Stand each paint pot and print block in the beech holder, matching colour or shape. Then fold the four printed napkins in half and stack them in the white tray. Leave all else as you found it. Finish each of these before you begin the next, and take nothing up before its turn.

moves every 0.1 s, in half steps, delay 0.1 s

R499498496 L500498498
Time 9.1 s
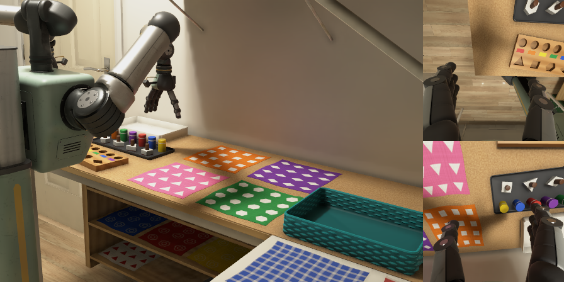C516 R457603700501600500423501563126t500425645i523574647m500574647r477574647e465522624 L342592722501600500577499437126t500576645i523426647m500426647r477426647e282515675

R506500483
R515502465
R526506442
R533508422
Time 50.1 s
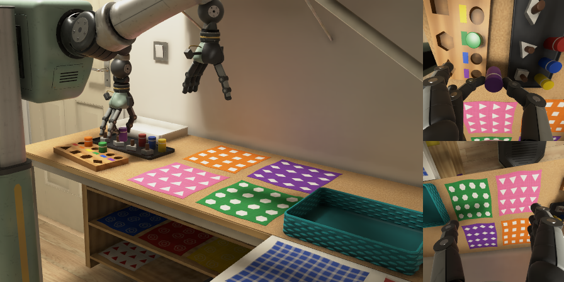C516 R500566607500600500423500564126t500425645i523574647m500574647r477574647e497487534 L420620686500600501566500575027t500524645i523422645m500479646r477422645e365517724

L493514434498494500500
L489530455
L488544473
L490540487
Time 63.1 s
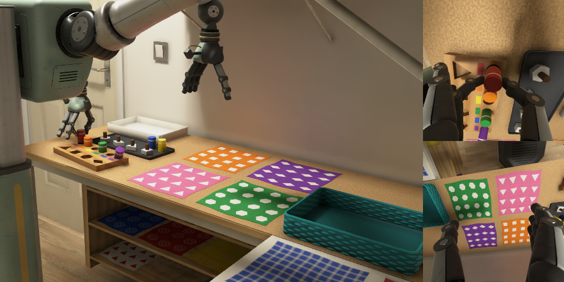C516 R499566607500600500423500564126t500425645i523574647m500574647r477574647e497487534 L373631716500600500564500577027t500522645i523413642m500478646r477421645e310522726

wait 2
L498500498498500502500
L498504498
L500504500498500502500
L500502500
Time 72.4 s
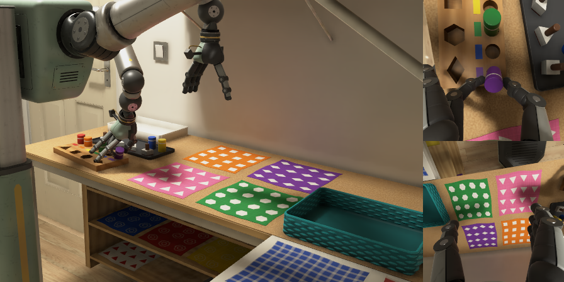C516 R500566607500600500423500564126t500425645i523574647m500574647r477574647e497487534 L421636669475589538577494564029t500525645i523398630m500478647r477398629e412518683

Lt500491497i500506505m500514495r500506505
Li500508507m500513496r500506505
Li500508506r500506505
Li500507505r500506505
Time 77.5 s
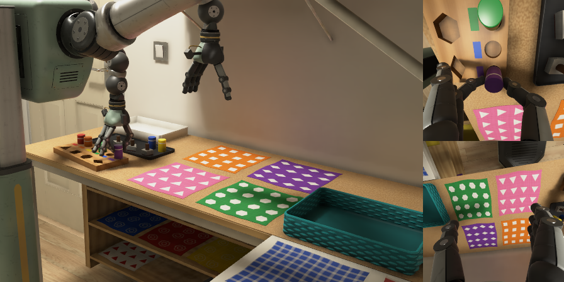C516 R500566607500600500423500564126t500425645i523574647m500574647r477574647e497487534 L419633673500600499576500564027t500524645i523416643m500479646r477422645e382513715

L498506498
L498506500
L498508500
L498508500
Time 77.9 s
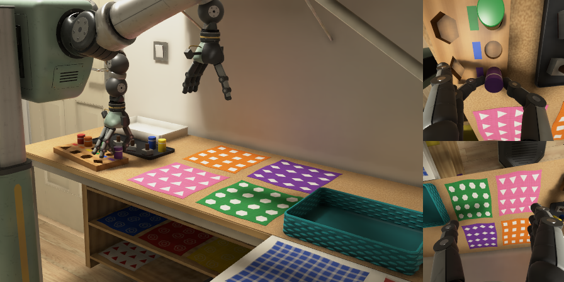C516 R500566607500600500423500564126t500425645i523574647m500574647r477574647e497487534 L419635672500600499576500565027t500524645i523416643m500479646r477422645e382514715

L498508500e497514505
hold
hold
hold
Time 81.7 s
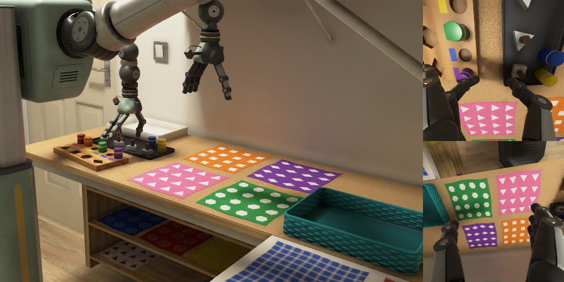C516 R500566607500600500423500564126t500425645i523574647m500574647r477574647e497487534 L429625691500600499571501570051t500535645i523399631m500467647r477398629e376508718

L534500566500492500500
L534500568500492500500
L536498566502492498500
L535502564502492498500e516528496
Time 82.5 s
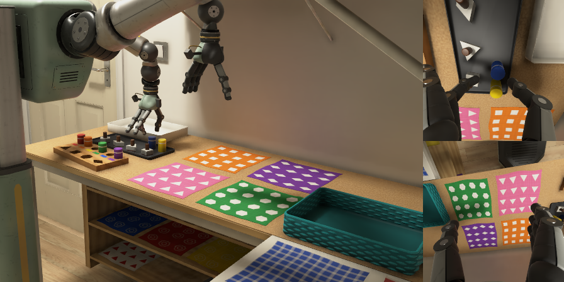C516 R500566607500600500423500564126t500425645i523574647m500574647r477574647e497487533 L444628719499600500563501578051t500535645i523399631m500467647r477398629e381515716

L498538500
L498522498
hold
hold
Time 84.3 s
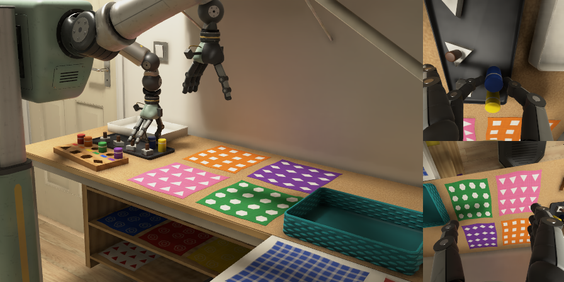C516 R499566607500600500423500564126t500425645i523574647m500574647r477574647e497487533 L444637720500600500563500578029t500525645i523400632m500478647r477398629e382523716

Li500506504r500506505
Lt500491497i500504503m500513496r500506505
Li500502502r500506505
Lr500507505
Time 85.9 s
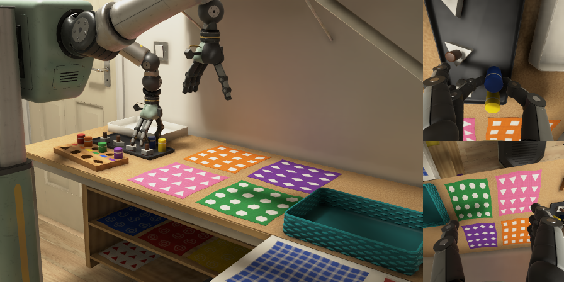C516 R500566607500600500423500564126t500425645i523574647m500574647r477574647e497487533 L444637720500600500563500578027t500524645i523418644m500479646r477421644e382523716

L496460499
L496440499
L493430495
L481438482
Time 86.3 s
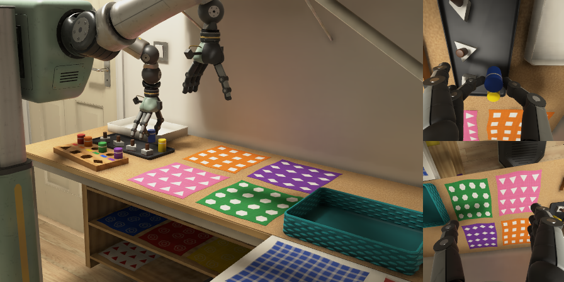C516 R500566607500600500423500564126t500425645i523574647m500574647r477574647e497487533 L444628719500600500563500578027t500524645i523418644m500479646r477422645e380518717

L465458465
L453478452
L446492447e471486512
L445498443500502500500
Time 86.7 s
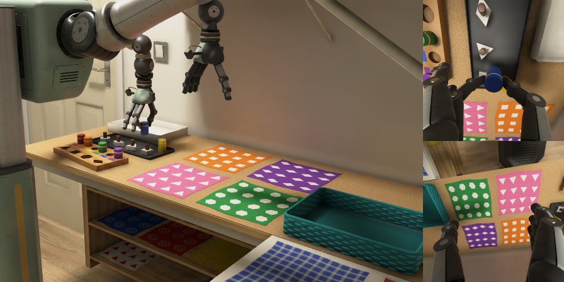C516 R499566607500600500423500564126t500425645i523574647m500574647r477574647e497487533 L436620711500600500563500578027t500524645i523418644m500479646r477422645e373511720

L445498443
L445500443
L446500445
L446498445
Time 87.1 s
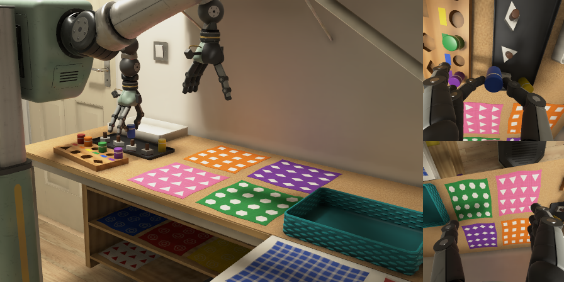C516 R500566607500600500423500564126t500425645i523574647m500574647r477574647e497487533 L425620698500600500563500577027t500524645i523418644m500479646r477422645e367510722

L446500445e488498504
L448506445500502500500
L452514448
L462532461
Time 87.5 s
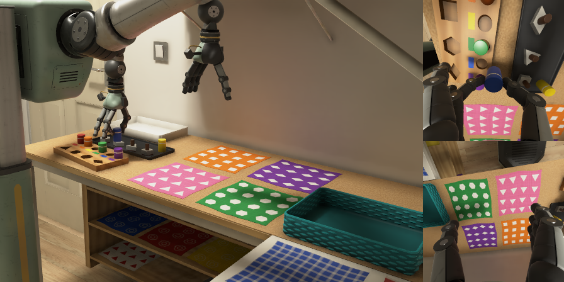C516 R499566607500600500423500564126t500425645i523574647m500574647r477574647e497487534 L414621686500600501564500577027t500524645i523418644m500479646r477422645e364510723

L476544477
L488540488498500500500
L493528493
L493514497
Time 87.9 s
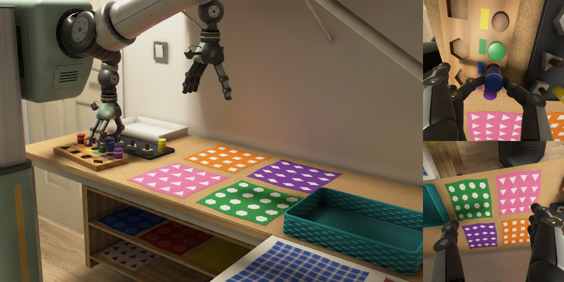C516 R500566607500600500423500564126t500425645i523574647m500574647r477574647e497487534 L410630682500600500564500577027t500524645i523418644m500479646r477422645e365516724

hold
hold
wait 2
L498500500
L498502500
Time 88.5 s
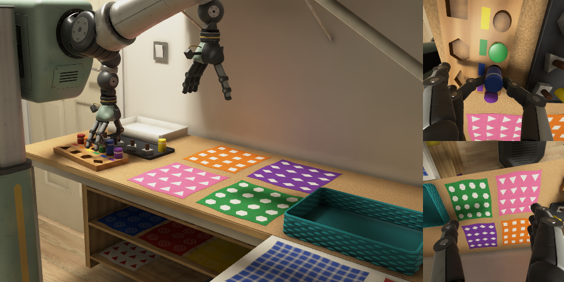C516 R499566607500600500423500564126t500425645i523574647m500574647r477574647e497487534 L409631681500600500564500577027t500524645i523418644m500479646r477422645e366518724

L498504498
hold
L498500500
L498500500
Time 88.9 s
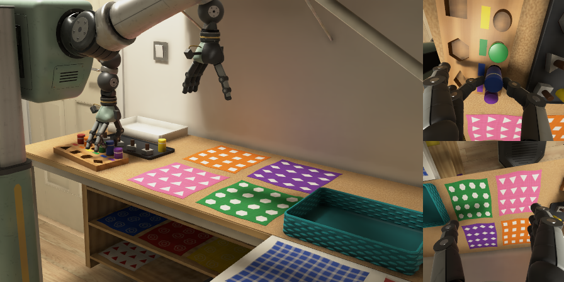C516 R500566607500600500423500564126t500425645i523574647m500574647r477574647e497487534 L409632681500600500564500577027t500524645i523418644m500479646r477422645e366519724

hold
L498500500
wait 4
L498500500
hold
L498502500
L498502500
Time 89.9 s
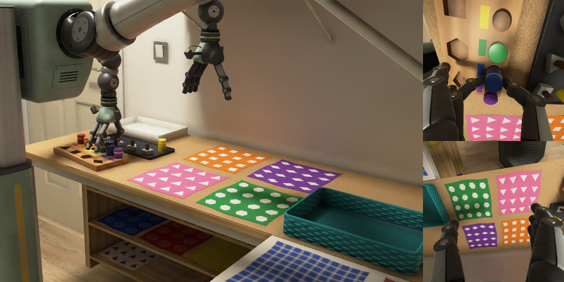C516 R499566607500600500423500564126t500425645i523574647m500574647r477574647e497487534 L410632681500600500564500577027t500524645i523418644m500479646r477422645e366519724

L498504500
L498506500
L498506498
L498506498
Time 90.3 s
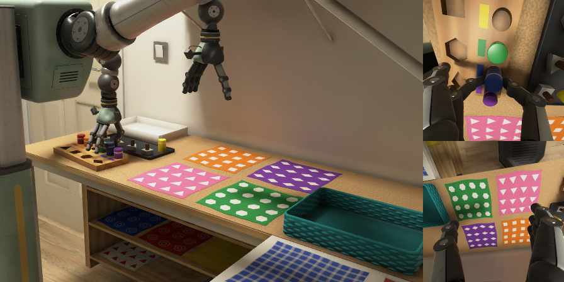C516 R499566607500600500423500564126t500425645i523574647m500574647r477574647e497487534 L410633681500600500564500577027t500524645i523418644m500479646r477422645e366520724

L496508499
L496508501
L498508500
hold
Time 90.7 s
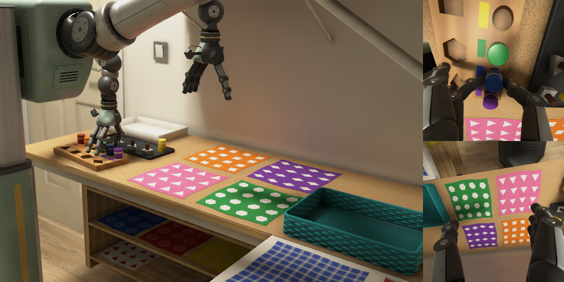C516 R500566607500600500423500564126t500425645i523574647m500574647r477574647e497487534 L410635681500600500564500577027t500523645i523418644m500479646r477422645e366521724

hold
hold
Lt500494498i500501500m500510497
Lt500498499m500504499
Lt500501500i500499500m500499500
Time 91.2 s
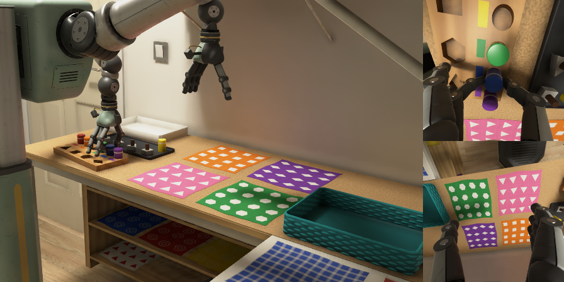C516 R499566607500600500423500564126t500425645i523574647m500574647r477574647e497487534 L410636681500600500564500577027t500524645i523419644m500479646r477422645e367522724

Li500499500
Lt500501500m500499500
Lm500499500
Lt500503500m500497500
Lt500507500i500493496m500493500r500492496
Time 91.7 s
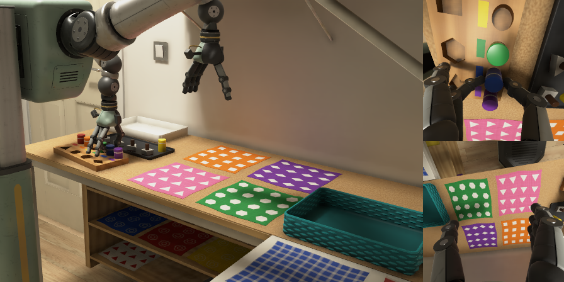C516 R500566607500600500423500564126t500425645i523574647m500574647r477574647e497487534 L410636681500600500564500577031t500526645i523418644m500477647r477422645e367522724

Lt500510500i500489493m500490500r500487493
Lt500507500i500489493r500486492
Li500490493r500487492
Lt500502500i500492493r500490493
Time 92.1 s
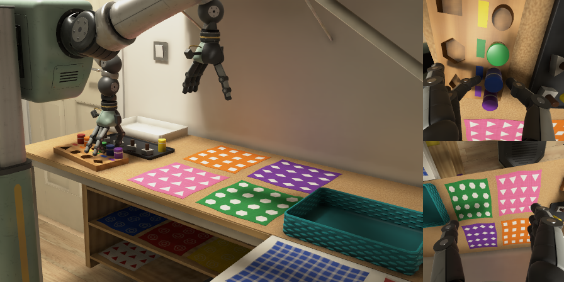C516 R499566607500600500423500564126t500425645i523574647m500574647r477574647e497487534 L410636681500600500564500577047t500533645i523408638m500468647r477411639e367522724

Lr500491493
Li500496497
Li500497498
hold
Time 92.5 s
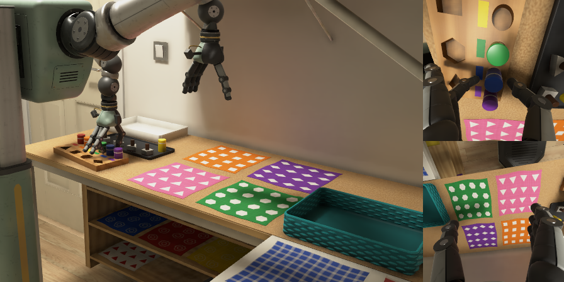C516 R500566607500600500423500564126t500425645i523574647m500574647r477574647e497487534 L410636681500600500564500577051t500535645i523404635m500466647r477399631e367522724

Li500496496r500499499
Li500496496
hold
hold
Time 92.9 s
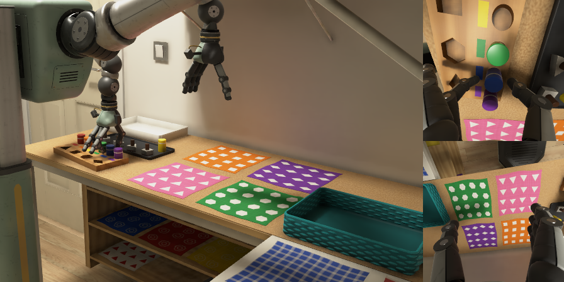C516 R499566607500600500423500564126t500425645i523574647m500574647r477574647e497487534 L410636681500600500564500577051t500535645i523400631m500466647r477398629e367522724

L496482501e502482498
L498462500
L509450507500502500500
L525450517
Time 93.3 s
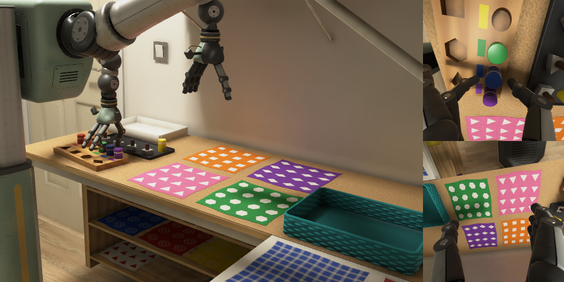C516 R500566607500600500423500564126t500425645i523574647m500574647r477574647e497487534 L410632681500600500564500577051t500535645i523398629m500466647r477397629e366518724

L542468528500504500500
L556490536500508500500
L563498541500508500500
L565500541500508500500
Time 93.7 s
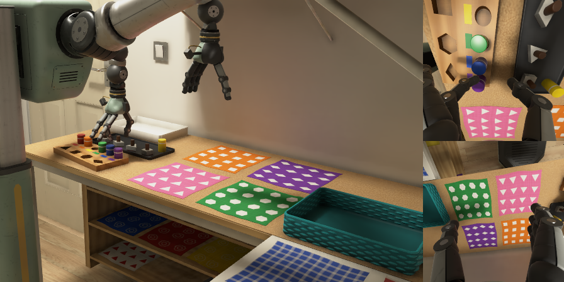C516 R499566607500600500423500564126t500425645i523574647m500574647r477574647e497487534 L419625687500600500567500574051t500535645i523398629m500466647r477397629e368513723

L563500541502508500500e536496483
L562498539502508498500e538496480
L563498541500508498500
L563500541500508500500
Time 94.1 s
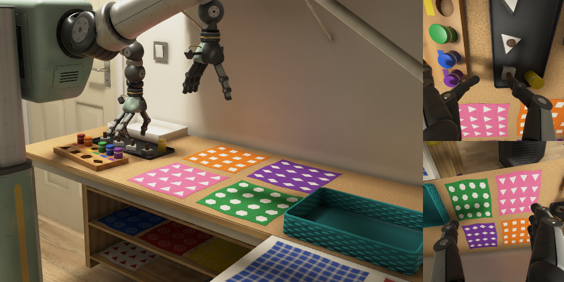C516 R500566607500600500423500564126t500425645i523574647m500574647r477574647e497487534 L433625697500600500571500570051t500535645i523398629m500466647r477397629e375513719

L563500541500508500500
L562500539502508498500
L558506538502506498500
L552518535500506500500
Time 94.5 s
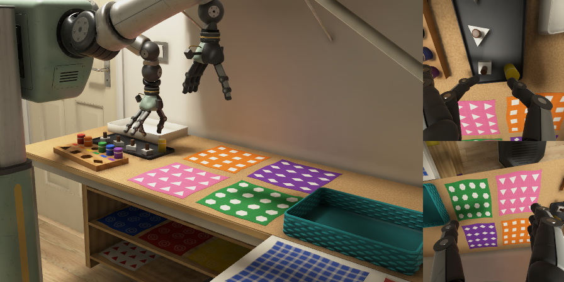C516 R500566607500600500423500564126t500425645i523574647m500574647r477574647e497487534 L448625706500600500576500565051t500535645i523398629m500466647r477397629e384515714

L531536522
L509550507
L498544502502500498500
L496530501
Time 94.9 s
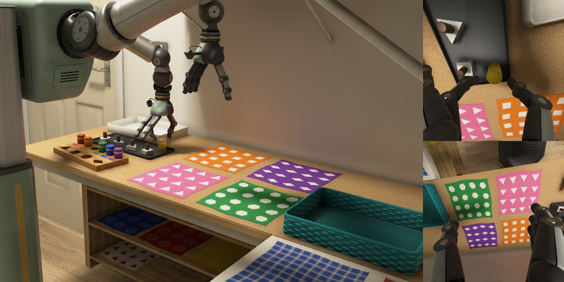C516 R500566607500600500423500564126t500425645i523574647m500574647r477574647e497487534 L455633711499600500577501563051t500535645i523398629m500466647r477397629e391522709

L498514498
hold
hold
hold
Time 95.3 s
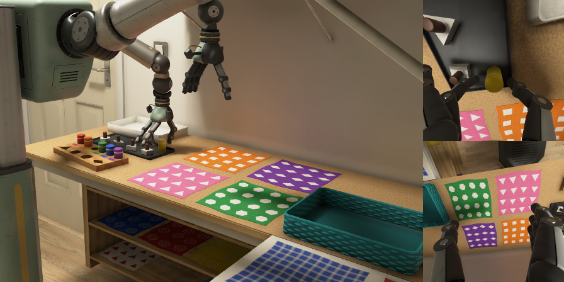C516 R499566607500600500423500564126t500425645i523574647m500574647r477574647e497487534 L455637711500600500577500563051t500535645i523398629m500466647r477397629e392525709

L496498501
hold
hold
hold
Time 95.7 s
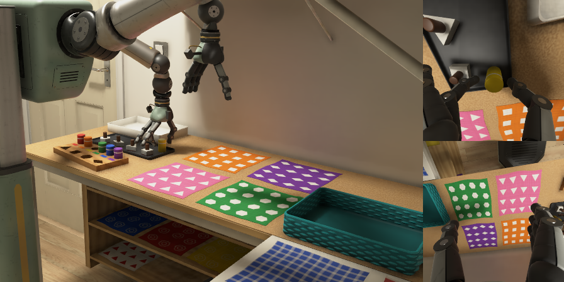C516 R499566607500600500423500564126t500425645i523574647m500574647r477574647e497487534 L455637711500600500577500563051t500535645i523398629m500466647r477397629e392524709

Lt500497500m500504500
Lt500495500m500505500
Lm500505500
Lt500495500m500505500
Lt500495500m500505500
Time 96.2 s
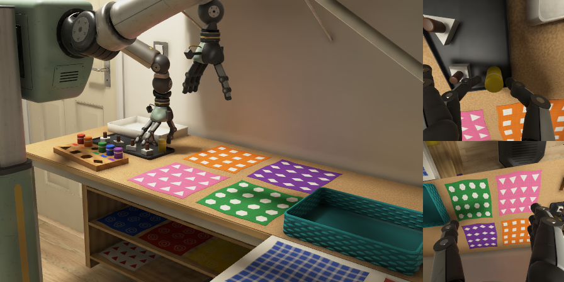C516 R500566607500600500423500564126t500425645i523574647m500574647r477574647e497487534 L455637711500600500577500563042t500531645i523398629m500471647r477397629e392524709

Lt500495500m500505500
Lt500495500m500505500
Lt500495500m500505500
Lt500495500m500505500
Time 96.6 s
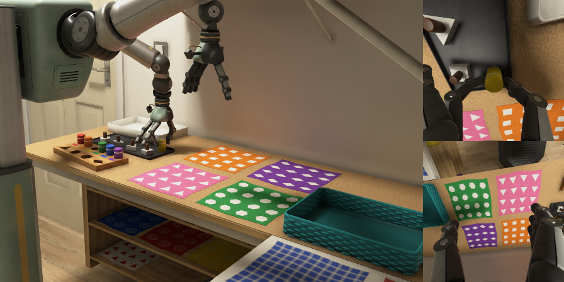C516 R500566607500600500423500564126t500425645i523574647m500574647r477574647e497487534 L455637711500600500577500563031t500526645i523398629m500477647r477397629e392524709

Lt500499500m500501500
Lt500497499i500501501m500506498r500501501
Lt500494498i500504503m500511496r500506505
Lt500492497i500506505m500514495
Li500506505r500506505
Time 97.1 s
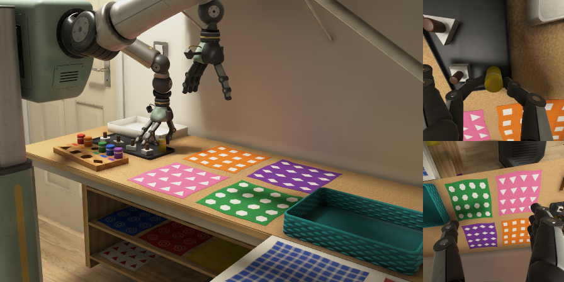C516 R500566607500600500423500564126t500425645i523574647m500574647r477574647e497487534 L455637711500600500577500563028t500524645i523399630m500479646r477399630e392524709

Lt500491498i500506505r500506505
Lt500492498i500507505r500506505
Li500507504r500507505
Li500507504
